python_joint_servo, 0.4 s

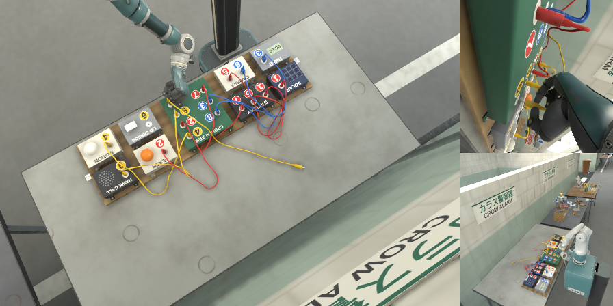R joints 47 87 -110 115 150 76 -114, 347 -528 73, 15 -90 -40, 99 16 1, 1, tips 19 34 106, 20 55 108, 6 45 63, -10 43 56, -22 42 51. Torso joints 790. Base. Camera 869 -569 1187, -20 12 -97, 52 86 0
arm.servo_j([0.820, 1.515, -1.918, 2.004, 2.621, 1.326, -1.988])
arm.gripper.move(0.001)
arm.move_thumb(0.019, 0.034, 0.106)
arm.move_index(0.020, 0.055, 0.108)
arm.move_middle(0.006, 0.045, 0.063)
arm.move_ring(-0.010, 0.043, 0.056)
arm.move_little(-0.022, 0.042, 0.051)
torso.move(0.790)
base.move(0.000, 0.000, 0.000)

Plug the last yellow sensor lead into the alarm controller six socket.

arm.servo_j([0.814, 1.512, -1.920, 2.005, 2.611, 1.334, -1.972])
arm.gripper.move(0.000)
arm.move_thumb(0.020, 0.041, 0.102)
arm.move_index(0.021, 0.048, 0.103)
